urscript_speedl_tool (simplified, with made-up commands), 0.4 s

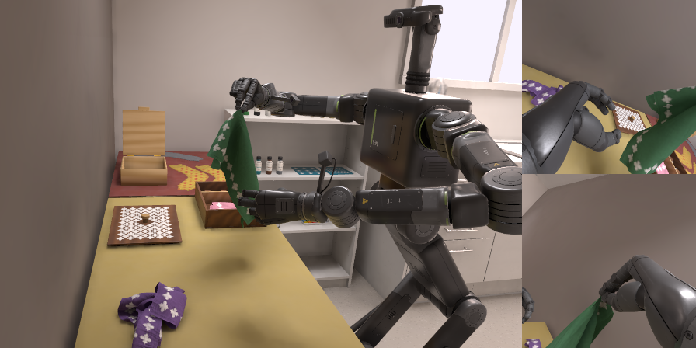R -38 149 1124, -31 52 -80, -18 -85 -49, 0, tips 13 43 124, 22 48 125, 7 52 127, -10 43 56, -22 42 51. L 14 330 946, -39 25 88, 91 0 40, 34, tips 15 -22 124, 24 -71 125, 6 -71 125, -10 -40 66, -21 -39 59. Base. Camera 587, 2 28 96, 100 -7 0

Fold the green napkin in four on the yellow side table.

right: speedl(in_tool([0.027, -0.021, -0.007, 0.33, 0.46, -0.34]), a=5)
right: rq_move(255)
right: set_thumb([0.000, 0.000, 0.000])
right: set_index([0.000, 0.000, 0.000])
right: set_middle([0.000, 0.000, 0.000])
right: set_ring([0.000, 0.000, 0.000])
right: set_little([0.000, 0.000, 0.000])
left: speedl(in_tool([0.012, -0.030, 0.023, -0.37, -0.02, 0.09]), a=5)
left: rq_move(165)
left: set_thumb([0.000, 0.000, 0.000])
left: set_index([0.000, 0.000, 0.000])
left: set_middle([0.000, 0.000, 0.000])
left: set_ring([0.000, 0.000, 0.000])
left: set_little([0.000, 0.000, 0.000])
set_base([0.000, 0.000, 0.000])
